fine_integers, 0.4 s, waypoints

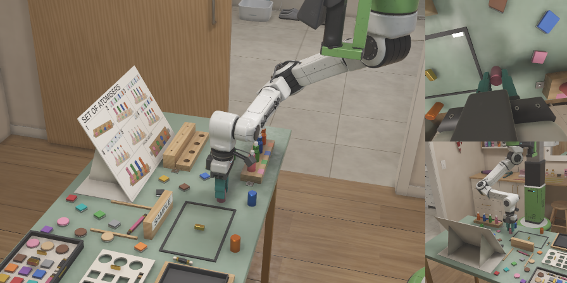R 717 160 834, 0 0 -100, 6 -100 0, 27. Base. Camera 307 1515 1804, 27 -83 -49, -95 -32 2
71667,16016,83411,-31387,-992,-42,2658,0,0,0

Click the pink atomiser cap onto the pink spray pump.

71725,16023,84213,-31399,-968,-54,59,6,1,0
